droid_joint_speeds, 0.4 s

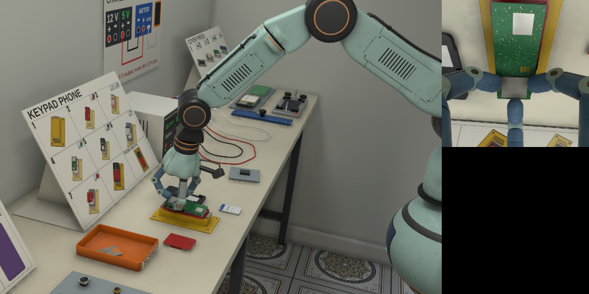R joints -21 47 84 -14 35 -39, 563 196 43, 16 -4 -99, 34 94 2, 26, tips 0 -24 133, 19 12 134, -15 8 131. Torso joints 284. Base. Camera 17 1185 654, 37 -85 -38, -90 -44 9

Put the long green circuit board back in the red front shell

[0.02, 0.04, -0.04, 0.09, 0.02, -0.13, 0.92, 0.000, 0.000, 0.000, 0.000, 0.000, 0.000, 0.000, 0.000, 0.000, 0.000, 0.000, 0.000, 0.000]
